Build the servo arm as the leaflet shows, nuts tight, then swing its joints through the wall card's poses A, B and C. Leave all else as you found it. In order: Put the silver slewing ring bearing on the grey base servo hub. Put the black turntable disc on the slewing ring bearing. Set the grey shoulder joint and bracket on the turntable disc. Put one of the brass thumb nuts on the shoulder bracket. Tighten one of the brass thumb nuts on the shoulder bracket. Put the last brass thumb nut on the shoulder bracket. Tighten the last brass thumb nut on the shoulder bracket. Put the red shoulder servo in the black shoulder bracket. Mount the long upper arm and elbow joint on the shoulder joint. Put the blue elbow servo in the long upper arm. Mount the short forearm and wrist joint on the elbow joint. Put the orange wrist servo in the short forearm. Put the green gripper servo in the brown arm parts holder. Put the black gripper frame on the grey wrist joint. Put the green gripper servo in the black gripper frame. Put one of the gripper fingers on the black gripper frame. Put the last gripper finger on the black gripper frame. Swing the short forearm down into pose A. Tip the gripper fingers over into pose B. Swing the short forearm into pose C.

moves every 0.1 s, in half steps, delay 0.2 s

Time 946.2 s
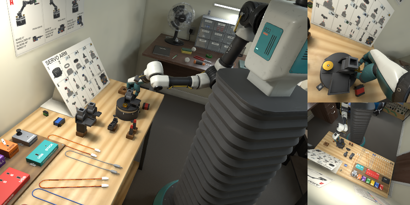C532 R498662512500600500425500567008t514531624i516562625m507545563r490543556l478542551e597614504

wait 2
Rt506521493i502481493
Rt503508498i501493498
Rt500499500i500501500
Rt500497500i501503500
Rt500495500i500504500
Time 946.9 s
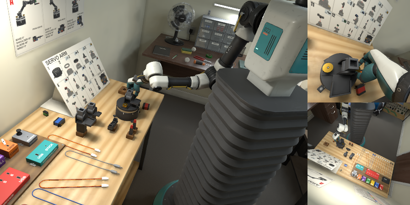C532 R498662512500600500427500568009t513530624i516563625m507545563r490543556l478542551e597614504

Rt501493500i499505500m500499504r500499502l500499501
Rt502496500m500498507r500498506l501498505
Ri499502500m500498508r500498504l500499504
Rm499500506r500497504l500499503
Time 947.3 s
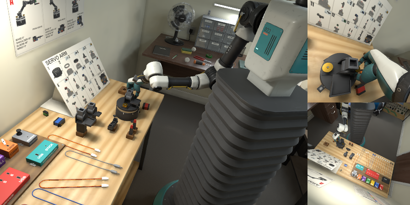C532 R499662512500600500427500568018t514524624i515569625m507544567r490542558l478540552e597614504

Rm500500502r500499505l501498503
Rm500500502
Rm500500502l501499502
Rr500500502l500500501
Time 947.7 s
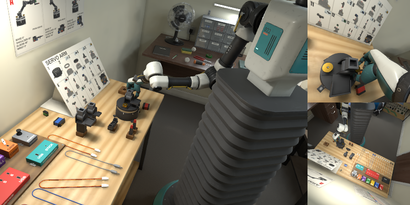C532 R498662512500600500427500568018t515524624i515570625m507543572r490540564l479538557e597614504

Rl500501501
R500498498500498500500r500500501
R500498498500490500500l500501501
R500498500502480499500
R500496500502470500500
